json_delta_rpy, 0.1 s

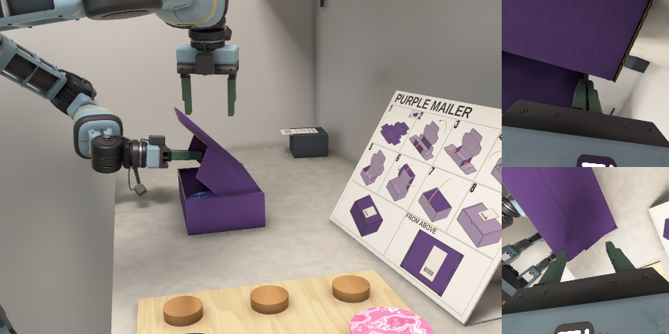R 498 -107 251, 1 15 -99, 90 -43 -6, 73. L 513 98 110, 99 -8 -12, 7 99 -8, 2. Base. Camera 242 -1061 397, 32 91 -26, 94 -34 -4

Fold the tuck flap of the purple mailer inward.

{"right": {"position": {"x": 3.2, "y": 15.1, "z": 0.8}, "rotation": {"roll": -1.0, "pitch": 2.0, "yaw": 3.1}, "grip": 0.69}, "left": {"grip": 0.00}}
